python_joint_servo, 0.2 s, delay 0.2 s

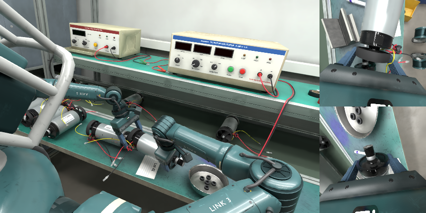R joints 104 46 -103 115 -112 78 -5, 510 -190 95, 48 -8 -87, -85 21 -49, 81. L joints 101 21 -102 79 -73 60 -51, 556 2 91, 15 -38 -91, -94 22 -25, 85. Torso joints 261. Camera -69 -321 579, 85 30 -42, 38 -92 10
right.servo_j([1.812, 0.807, -1.791, 2.000, -1.948, 1.362, -0.082])
right.gripper.move(0.081)
left.servo_j([1.762, 0.364, -1.783, 1.385, -1.276, 1.048, -0.887])
left.gripper.move(0.085)
torso.move(0.261)

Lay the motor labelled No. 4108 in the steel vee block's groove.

right.servo_j([1.740, 0.810, -1.843, 2.048, -2.065, 1.323, 0.032])
right.gripper.move(0.071)
left.servo_j([1.695, 0.369, -1.821, 1.422, -1.330, 0.967, -0.906])
left.gripper.move(0.076)
torso.move(0.263)
